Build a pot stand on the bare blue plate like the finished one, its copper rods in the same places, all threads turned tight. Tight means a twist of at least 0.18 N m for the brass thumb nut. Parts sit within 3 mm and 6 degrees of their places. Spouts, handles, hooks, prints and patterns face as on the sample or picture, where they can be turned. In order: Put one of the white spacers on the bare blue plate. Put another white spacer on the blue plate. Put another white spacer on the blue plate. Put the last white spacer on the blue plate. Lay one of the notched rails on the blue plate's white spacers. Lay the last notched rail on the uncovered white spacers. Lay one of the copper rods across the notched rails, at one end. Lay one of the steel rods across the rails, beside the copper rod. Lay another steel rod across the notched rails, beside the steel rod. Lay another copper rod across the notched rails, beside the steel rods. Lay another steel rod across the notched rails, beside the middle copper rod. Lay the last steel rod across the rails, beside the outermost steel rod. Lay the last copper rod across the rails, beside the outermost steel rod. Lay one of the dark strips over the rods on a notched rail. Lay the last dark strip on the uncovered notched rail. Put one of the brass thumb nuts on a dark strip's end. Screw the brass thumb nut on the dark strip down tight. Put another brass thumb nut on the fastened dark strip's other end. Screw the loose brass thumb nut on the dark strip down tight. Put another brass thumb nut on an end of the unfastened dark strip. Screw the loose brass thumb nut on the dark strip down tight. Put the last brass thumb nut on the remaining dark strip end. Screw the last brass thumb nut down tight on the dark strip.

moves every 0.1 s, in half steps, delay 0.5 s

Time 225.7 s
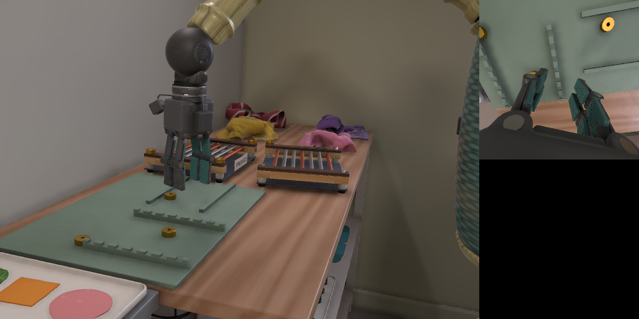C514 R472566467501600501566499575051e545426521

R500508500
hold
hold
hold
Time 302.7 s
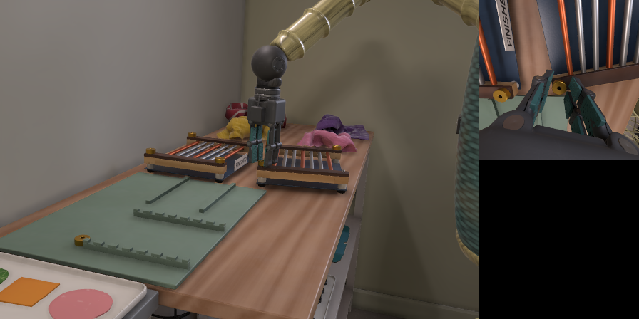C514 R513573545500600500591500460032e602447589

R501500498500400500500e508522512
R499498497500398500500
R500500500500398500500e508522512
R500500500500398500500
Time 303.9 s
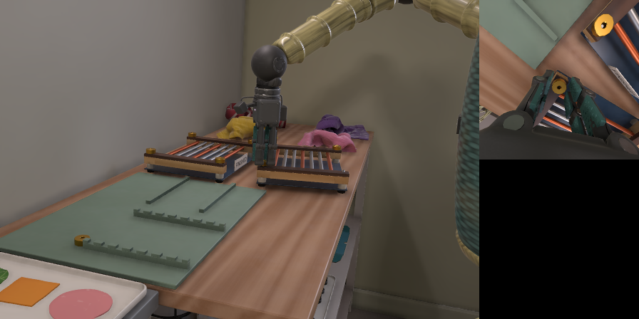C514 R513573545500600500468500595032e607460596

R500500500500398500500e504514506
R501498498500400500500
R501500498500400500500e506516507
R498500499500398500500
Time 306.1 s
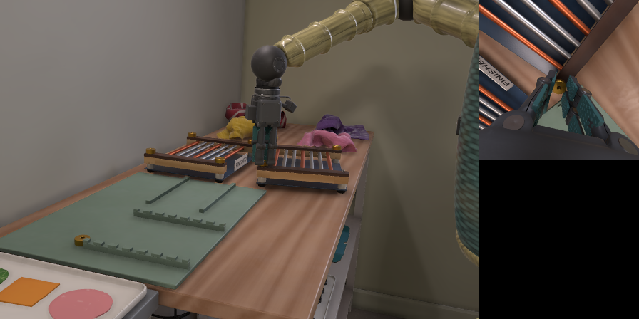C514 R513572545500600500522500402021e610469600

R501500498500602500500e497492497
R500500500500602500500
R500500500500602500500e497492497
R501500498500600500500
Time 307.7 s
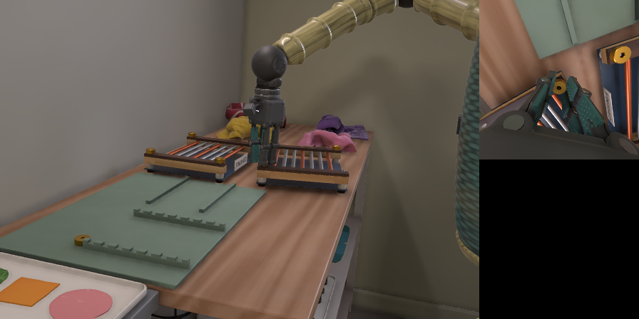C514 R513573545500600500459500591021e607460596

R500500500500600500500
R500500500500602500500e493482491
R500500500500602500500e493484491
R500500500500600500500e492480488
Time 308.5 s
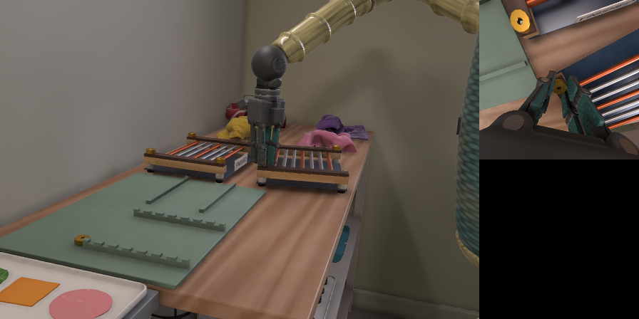C514 R513573545500600500585500552021e605453592

R500498500500574500500
R500498500500532500500
R499498497500480500500
R499500497500432500500e508520514
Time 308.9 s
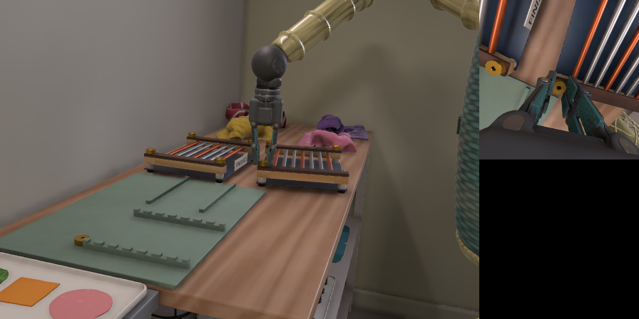C514 R513573545500600500595500468021e602447589

R500500500500406500500
R502502501500400500500e513528518
R499500497500400500500e511530517
R501500498500398500500
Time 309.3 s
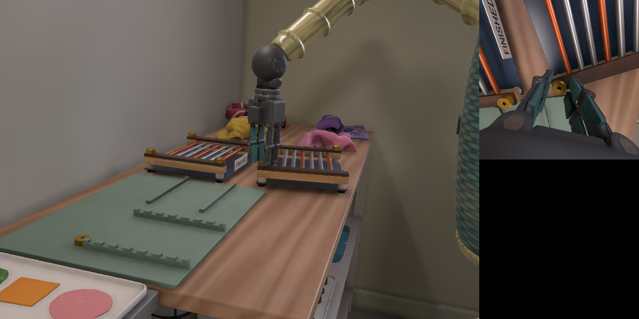C514 R513573545500600500575500434031e601444587

R500500500500398500500e508522512
R501500498500398500500e510526514
R500500500500400500500
R500500500500400500500e505518508
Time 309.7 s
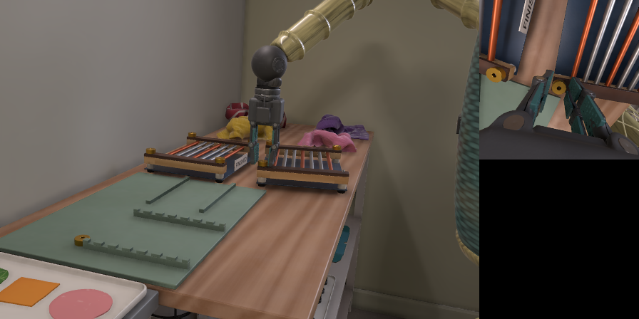C514 R513573545500600500600500497031e603450591

R499500497500398500500e507522511
R499500497500398500500
R500500500500400500500e507518509
R500500500500400500500
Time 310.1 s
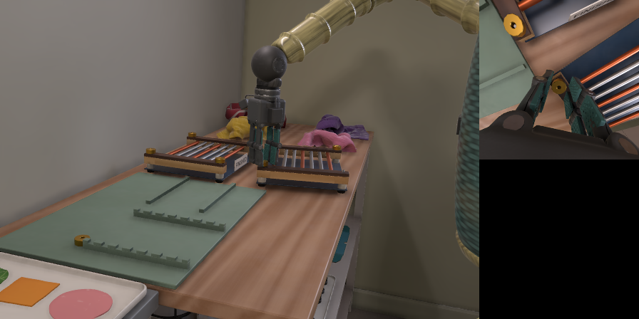C514 R513573545500600500573500568031e605455593

R500500500500398500500e504514506
R499498497500398500500e505518508
R501500498500400500500
R501500498500400500500e506514507
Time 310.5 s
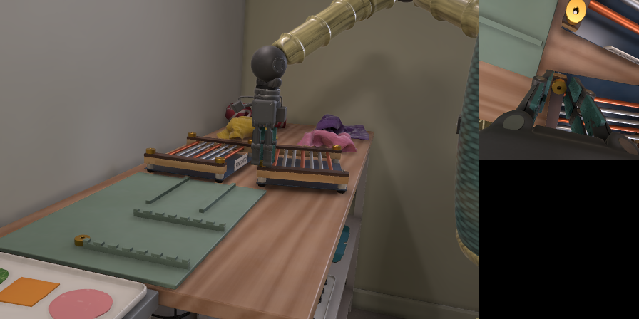C514 R513573545500600500505500600031e607459595

R500498500500400500500
R500500500500398500500e503510503
R501500498500398500500e504514506
R501500498500400500500
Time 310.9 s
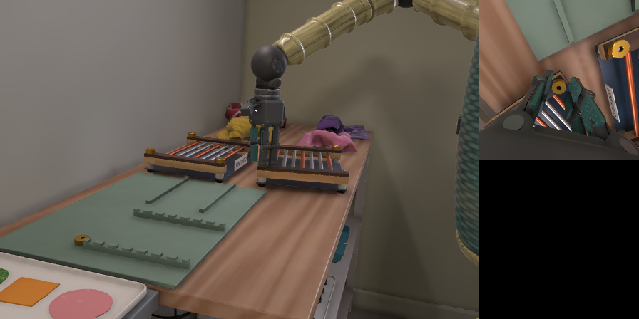C514 R513573545500600500434500575031e608462597

R500500500500400500500e503510503
R498500499500398500500
R499498497498398499500e504514506
R499498497498400499500
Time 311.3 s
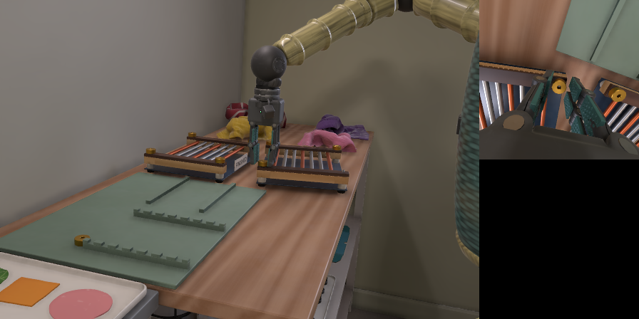C514 R513573545500600500400500508031e609465598

R502500501500400500500e503510503
R500500500499398502500
R501500498499398502500e507512505
R501500498500412500483
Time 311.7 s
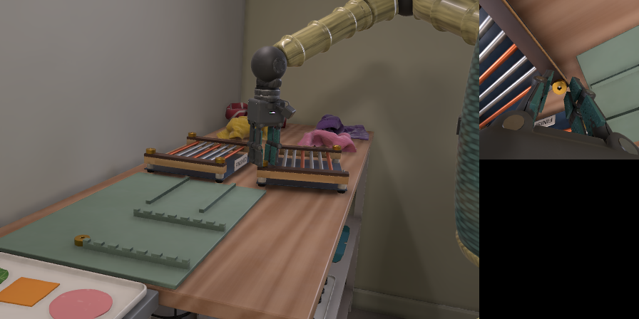C514 R513573545500600500423500436031e609467599

R500500500500452500500
R498498499500486500500
hold
hold
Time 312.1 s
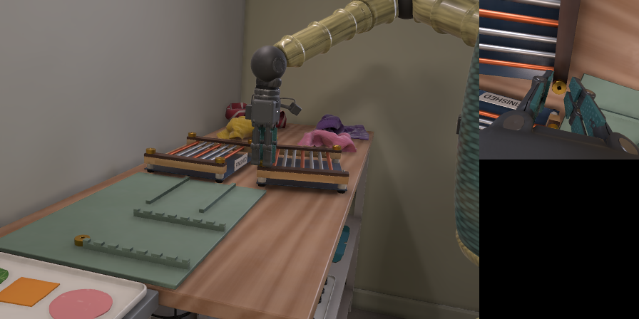C514 R513573545500600500490500401031e610469600

R499500497500544500491e500502500
R498500499500586500500
R498500499500600500500e497492497
R498498499500602500500e500496500
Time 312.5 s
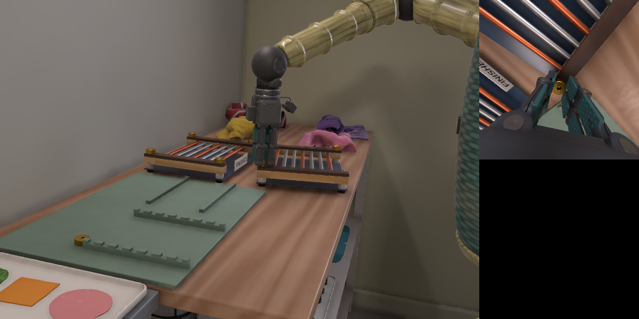C514 R513573545500600500521500402022e610469600

R498498499500602500500
R498498499500602500500e497490497
R498498499502604501500
R500498500502604501500e498488495
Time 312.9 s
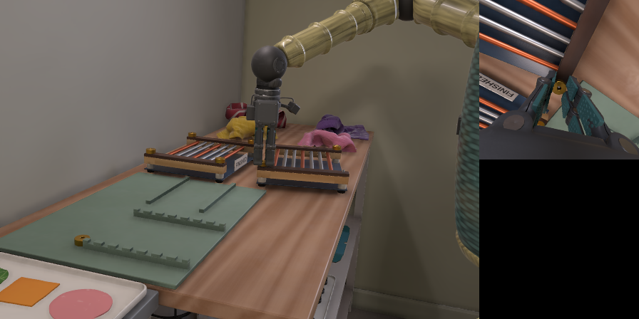C514 R513573545500600500480500402022e610468599

R500498500501602498500
R500498500501600498500e495490496
R500498500501600498500
R500498500501602498500e495490496
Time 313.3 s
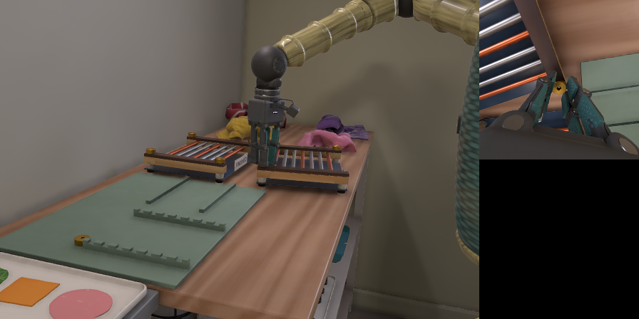C514 R513573545500600500418500443022e609466599

R500498500503602499500
R500498500501600498500e494484493
R500498500500600500500e496488494
R500498500500602500500
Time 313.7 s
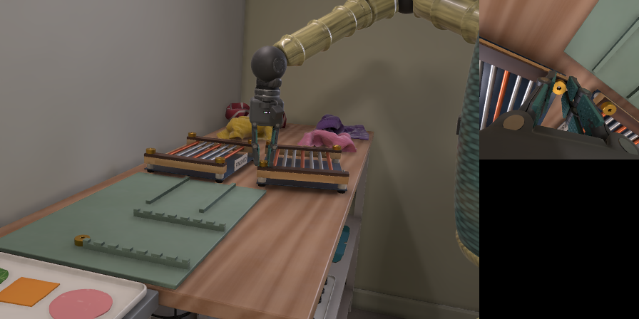C514 R513573545500600500402500517022e608464598

R502498501501602498500e496486494
R502498501501602498500
R501498498500600500500e495484492
R501498498500600500500e495484492
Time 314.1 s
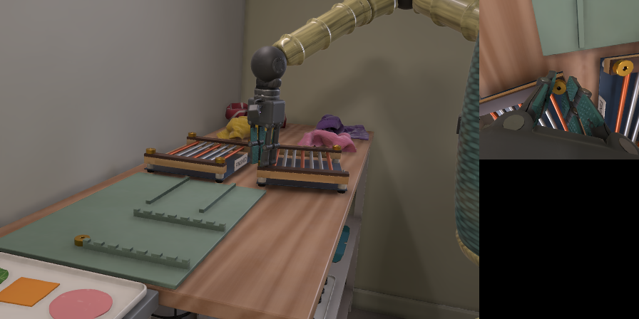C514 R513573545500600500442500581022e607461597

R501498498501602498500e494486493
R501498498501602498500
R501498498500600500500e492478488
R501498498500600500500e493480489
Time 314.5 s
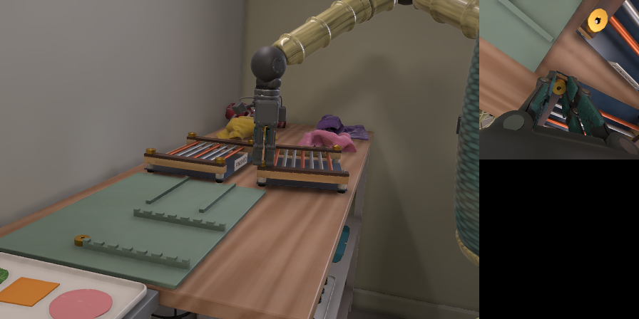C514 R512573545500600500515500599022e606458595

R501498498501602498500e492480488
R501498498501602498500
R501498498501600498500e489476485
R501498498501600498500e488478487
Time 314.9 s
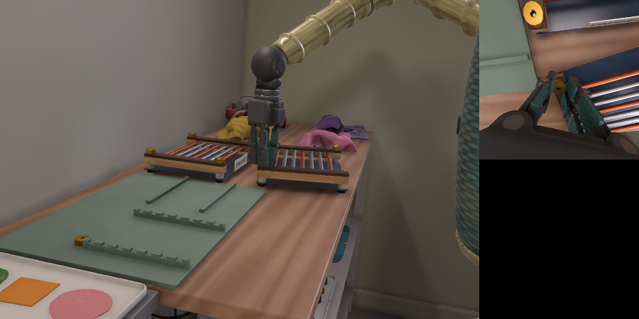C514 R513573545500600500580500560022e605454593

R499498497500602500510e489476485
R499498497500574500500
R498498499501532498500
R500498500501480498500
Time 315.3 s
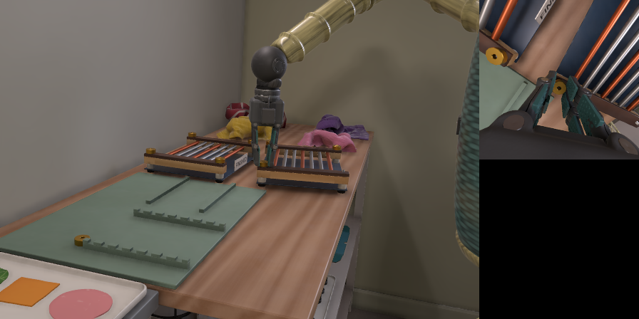C514 R513573545500600500599500487022e603449590

R500498500500432500500e511520515
R500500500500406500500
R502502501500400500500e513528518
R499500497500398500500
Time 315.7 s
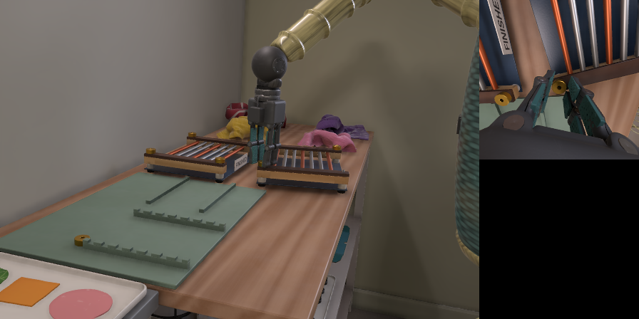C514 R513573545500600500574500432032e601445587

R501500498500398500500e511526515
R501500498500398500500
R500500500498400499500e508522512
R498498499500400500500e510524512
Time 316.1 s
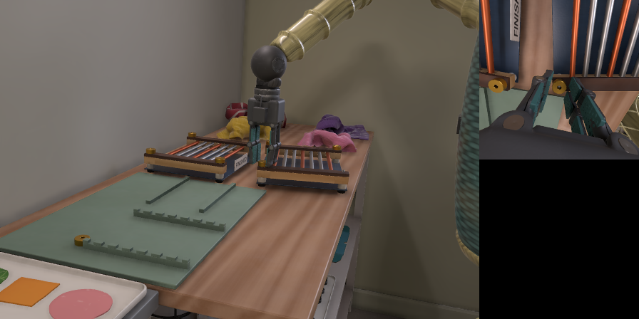C514 R513573545500600500598500478032e603449590

R501500498500398500500
R501500498500398500500e505518508
R500500500500400500500
R500500500500400500500e507518509
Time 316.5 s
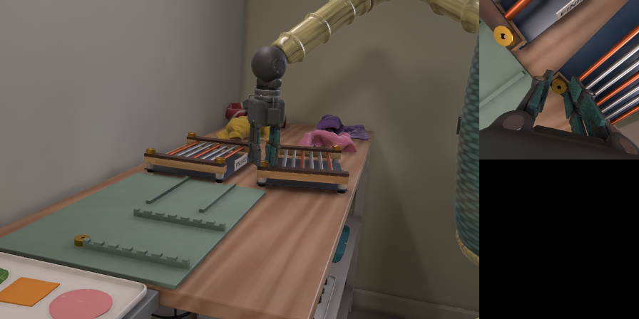C514 R513573545500600500585500553032e605454593

R500500500500400500500
R501500498500398500500e507518509
R499498497500398500500
R501500498500400500500e504514506
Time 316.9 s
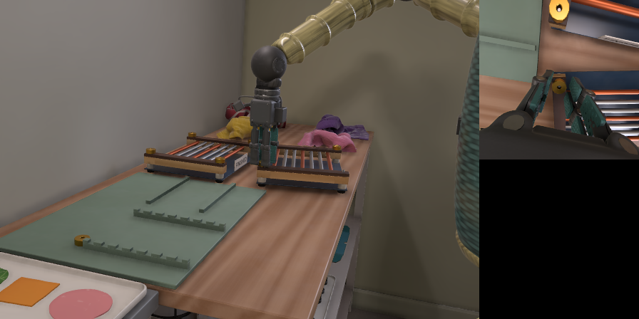C514 R513573545500600500524500597032e606458595

R500500500500400500500
R500500500500400500500e504514506
R500500500500400500500
R501500498500398500500e506516507
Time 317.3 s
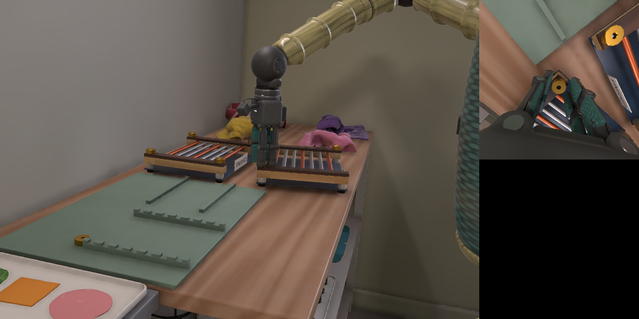C514 R513573545500600500458500591032e607461596

R499498497500398500500
R500500500500400500500e503512503
R498500499500400500500
R501500498498398499500e503510503
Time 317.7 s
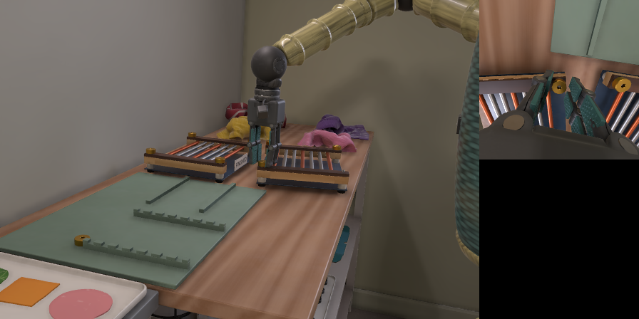C514 R513573545500600500404500527032e608464598

R501498498498398499500e506516507
R500500500500400500500
R500500500500400500500e503508503
R499498497500398500500
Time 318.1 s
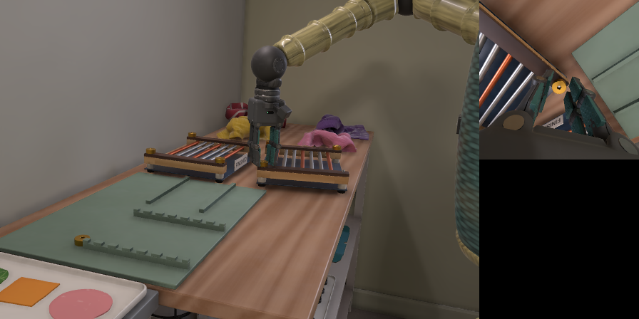C514 R513573545500600500412500452032e609467599

R501500498500412500483e503510503
R500500500500450500500
R500500500
hold
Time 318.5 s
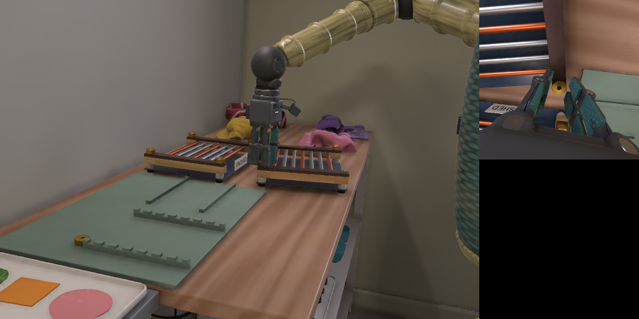C514 R513573545500600500470500404032e610469600

hold
R500500500500500500492
hold
hold
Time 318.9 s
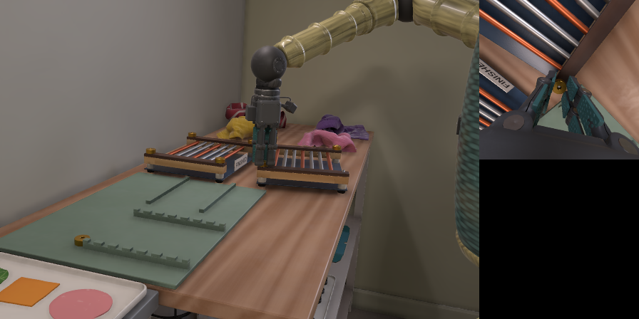C514 R513573545500600500521500402022e610470600

R500500500500542500500
R500500500500586500500e497492497
R500500500500600500500
R500500500500600500500e497492497
R500500500500598500500e500498500
R500500500500598500500
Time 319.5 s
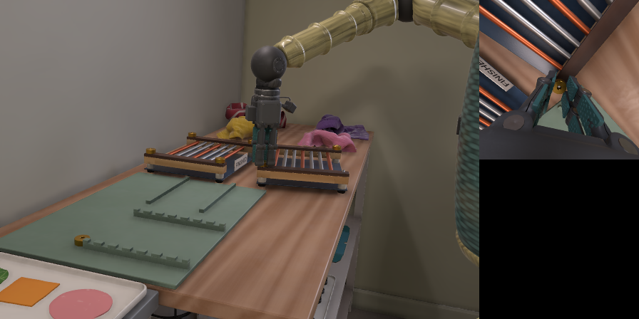C514 R513573545500600500509500400021e610470600

R500500500500600500500e499492497
R500500500500600500500
R500500500500600500500e496488494
R500500500502598501500e497492497
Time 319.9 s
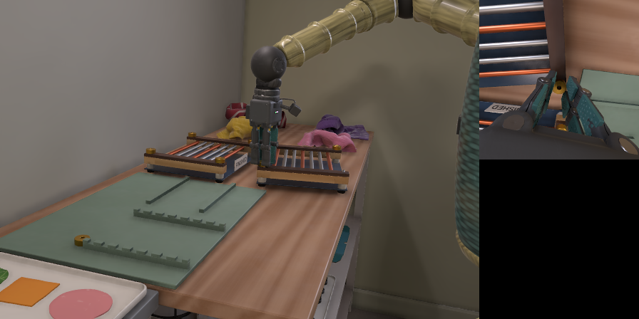C514 R513573545500600500438500422021e609468599

R500500500502598501500
R500500500500600500500e494486493
R500500500501600498500e494486493
R500500500501600498500e495490496
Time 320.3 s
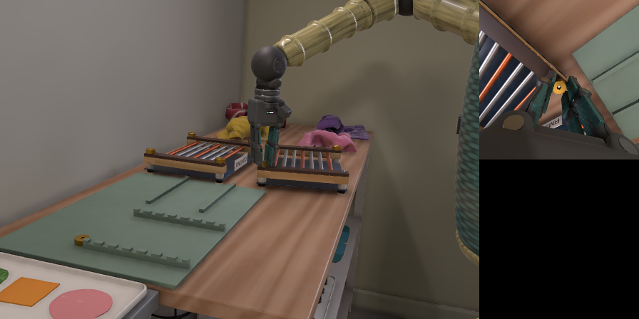C514 R513573545500600500401500486021e609466598

R500500500501600498500
R500500500501598498500e494486493
R500500500501600498500
R500500500500600500500e494486493
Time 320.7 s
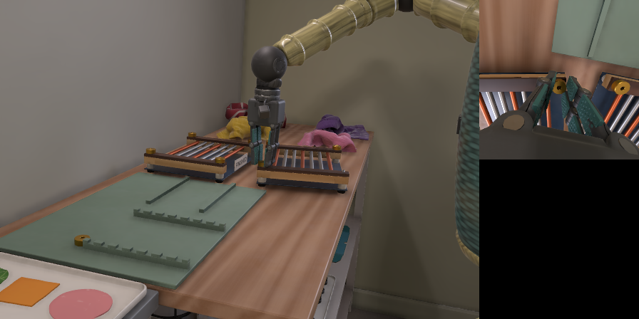C514 R513573545500600500413500550021e608464598

R500500500500598500500
R500500500501594498500e484462481
R500500500501580498500e481454476
R500498500500564500500
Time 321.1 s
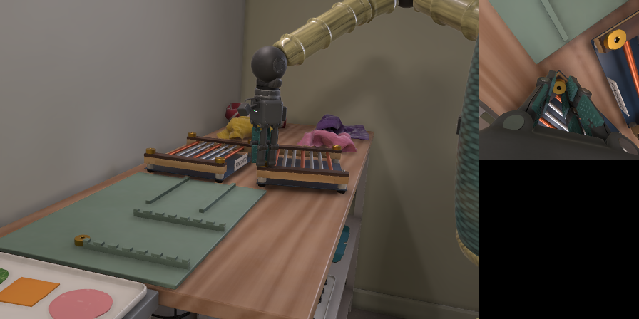C514 R513573545500600500481500598021e607460596

R500498500500558500500
R500498500500558500500e493484491
R500498500501558498500
R500498500501558498500e495488492
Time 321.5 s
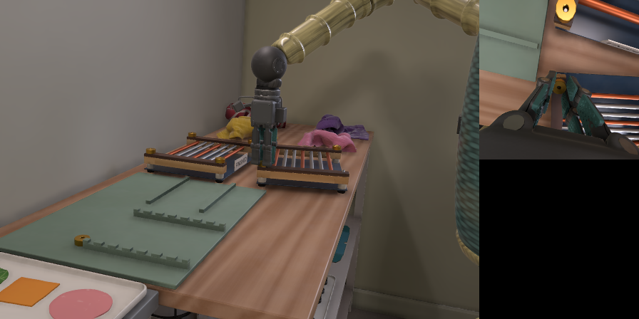C514 R513573545500600500548500588021e604453593

R500498500500558500500
R500498500500554500500e493486491
R500498500501540498500
R500500500500492500500
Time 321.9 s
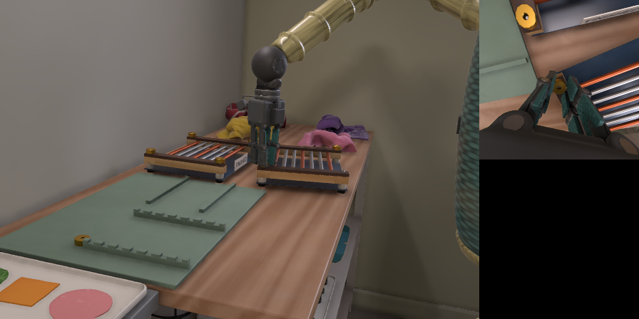C514 R513573545500600500581500558021e603449590

hold
hold
hold
hold
